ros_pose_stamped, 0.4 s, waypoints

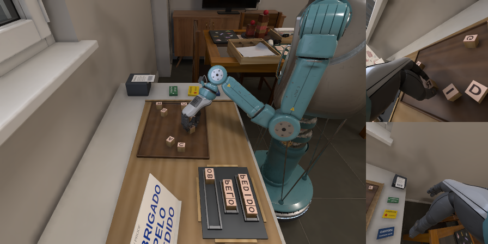R 477 74 448, 0 0 -100, 100 0 0, 96, tips 15 -12 123, 21 106 124, 4 106 125. L 374 407 43, 0 0 -100, -35 -94 0, 12, tips 15 -27 125, 15 -65 126, 6 -43 74. Base. Camera 83 921 555, 42 -65 -64, -84 -54 -1
right_pose: {position: {x: 0.4773, y: 0.0737, z: 0.4480}, orientation: {x: -0.708, y: -0.707, z: -0.001, w: 0.002}}
right_gripper: {position: 0.0960}
right_thumb: {thumb_x: 0.0150, thumb_y: -0.0120, thumb_z: 0.1231}
right_index: {index_x: 0.0212, index_y: 0.1056, index_z: 0.1243}
right_middle: {middle_x: 0.0040, middle_y: 0.1063, middle_z: 0.1253}
left_pose: {position: {x: 0.3743, y: 0.4071, z: 0.0425}, orientation: {x: -0.984, y: 0.175, z: 0.000, w: 0.001}}
left_gripper: {position: 0.0125}
left_thumb: {thumb_x: 0.0153, thumb_y: -0.0267, thumb_z: 0.1246}
left_index: {index_x: 0.0153, index_y: -0.0652, index_z: 0.1256}
left_middle: {middle_x: 0.0060, middle_y: -0.0432, middle_z: 0.0739}
base: {forward: 0.0000, left: 0.0000, turn_left: 0.000}

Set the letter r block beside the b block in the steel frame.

right_pose: {position: {x: 0.4771, y: 0.0738, z: 0.4483}, orientation: {x: -0.708, y: -0.707, z: -0.001, w: 0.002}}
left_pose: {position: {x: 0.3735, y: 0.4077, z: 0.0498}, orientation: {x: -0.985, y: 0.175, z: 0.000, w: 0.001}}
left_gripper: {position: 0.0000}
left_thumb: {thumb_x: 0.0162, thumb_y: -0.0360, thumb_z: 0.1223}
left_index: {index_x: 0.0162, index_y: -0.0569, index_z: 0.1228}
left_middle: {middle_x: 0.0060, middle_y: -0.0432, middle_z: 0.0709}
base: {forward: -0.0001, left: 0.0000, turn_left: 0.000}
